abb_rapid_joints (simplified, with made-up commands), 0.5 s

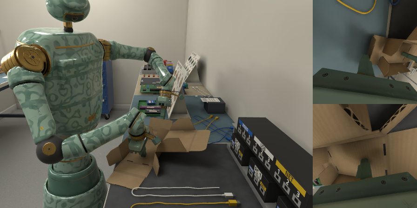R joints 35 20 -44 101 84 -108 83, 432 -54 817, 1 39 -92, 2 -92 -39, 0. L joints 85 59 -103 110 108 -62 64, 429 214 865, 1 -38 -93, 1 -93 38, 0. Torso joints 326. Base. Camera 749 -818 1340, -31 89 -34, 94 33 2
T_ROB_R: MoveAbsJ [35.5,20.1,-43.7,100.7,84.4,-108.2,82.9], v10, fine, tool0;
T_ROB_R: g_MoveTo 0.0;
T_ROB_L: MoveAbsJ [85.3,58.9,-102.7,109.6,108.2,-62.1,63.8], v10, fine, tool0;
T_ROB_L: g_MoveTo 0.0;
Set_torso [326.2];
Set_base [0.0,0.0,0.0];

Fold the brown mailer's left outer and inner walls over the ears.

T_ROB_R: MoveAbsJ [35.0,19.7,-43.8,99.5,83.5,-107.5,81.9], v10, fine, tool0;
T_ROB_R: g_MoveTo 0.3;
T_ROB_L: MoveAbsJ [79.8,58.7,-98.8,107.2,114.4,-55.1,53.1], v60, fine, tool0;
